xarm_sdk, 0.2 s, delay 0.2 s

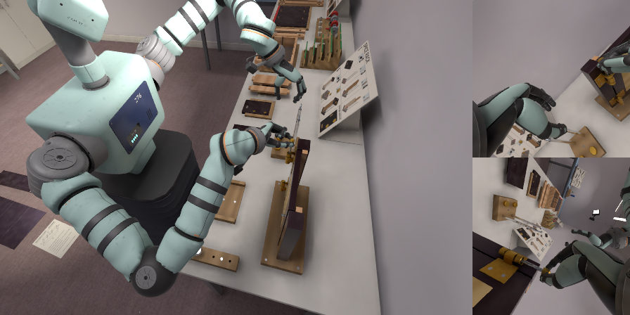R 526 27 332, 86 20 -46, -20 98 5, 2, tips 13 30 105, 13 52 106, 6 38 55. L 498 171 362, 0 -1 -100, -100 0 0, 36, tips 13 -15 105, 18 -63 105, 4 -64 105. Base. Camera 516 -396 795, -20 58 -79, 96 26 -6
right.set_servo_cartesian([526.0, 26.8, 331.7, 174.2, 62.3, -173.4])
right.set_gripper_position(24)
right.move_thumb(12.6, 29.7, 104.8)
right.move_index(13.0, 51.6, 105.6)
right.move_middle(5.7, 37.7, 54.7)
left.set_servo_cartesian([497.8, 170.5, 361.9, 179.8, -0.3, -90.0])
left.set_gripper_position(380)
left.move_thumb(12.6, -15.1, 104.6)
left.move_index(17.7, -63.5, 105.0)
left.move_middle(3.5, -64.0, 105.2)
base.move(0.0, 0.0, 0.0)

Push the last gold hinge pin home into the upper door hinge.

right.set_servo_cartesian([526.1, 26.7, 313.2, 174.2, 62.3, -173.4])
right.set_gripper_position(0)
right.move_thumb(13.4, 36.8, 102.8)
right.move_index(14.0, 44.7, 103.5)
right.move_middle(5.7, 37.7, 54.8)
left.set_gripper_position(382)
left.move_thumb(12.3, -14.4, 104.4)
left.move_index(17.8, -63.7, 105.0)
left.move_middle(3.5, -63.9, 105.1)
base.move(0.0, 0.1, 0.0)
